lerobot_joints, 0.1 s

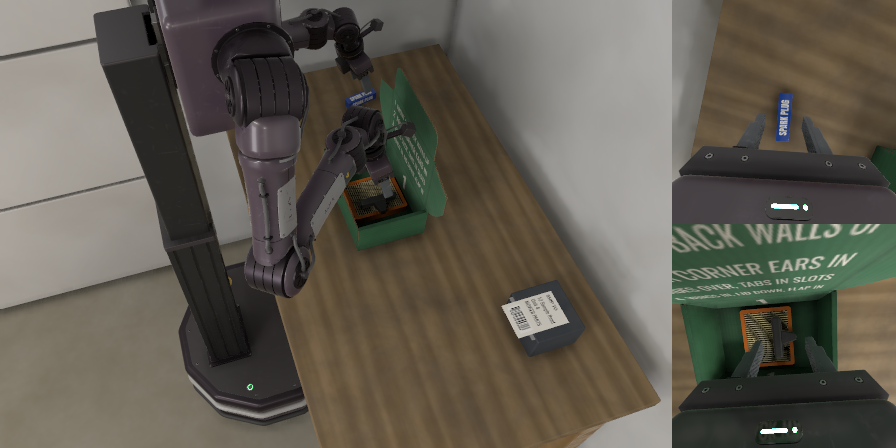R joints -10 26 -44 119 3 -83 46, 334 -77 125, 26 0 -96, 2 -100 0, 60. L joints -17 2 11 104 -14 -72 18, 413 296 72, 26 5 -96, 22 -98 0, 52. Torso joints 941. Base. Camera -31 -887 1235, 17 54 -82, 95 -30 0
{"right_j1.pos": -10.2, "right_j2.pos": 26.3, "right_j3.pos": -43.5, "right_j4.pos": 118.8, "right_j5.pos": 2.6, "right_j6.pos": -82.7, "right_j7.pos": 45.7, "right_grip.pos": 55, "left_j1.pos": -16.7, "left_j2.pos": 2.2, "left_j3.pos": 10.7, "left_j4.pos": 104.0, "left_j5.pos": -14.3, "left_j6.pos": -71.9, "left_j7.pos": 17.8, "left_grip.pos": 48, "t1.pos": 940.6, "forward.pos": 0.0, "left.pos": 0.0, "turn_left.pos": 0.0}

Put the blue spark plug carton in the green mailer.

{"right_j1.pos": -10.2, "right_j2.pos": 26.3, "right_j3.pos": -43.5, "right_j4.pos": 118.8, "right_j5.pos": 2.6, "right_j6.pos": -82.7, "right_j7.pos": 45.7, "right_grip.pos": 55, "left_j1.pos": -16.7, "left_j2.pos": 2.2, "left_j3.pos": 10.8, "left_j4.pos": 104.0, "left_j5.pos": -14.4, "left_j6.pos": -71.9, "left_j7.pos": 17.8, "left_grip.pos": 48, "t1.pos": 940.6, "forward.pos": 0.0, "left.pos": 0.0, "turn_left.pos": 0.0}
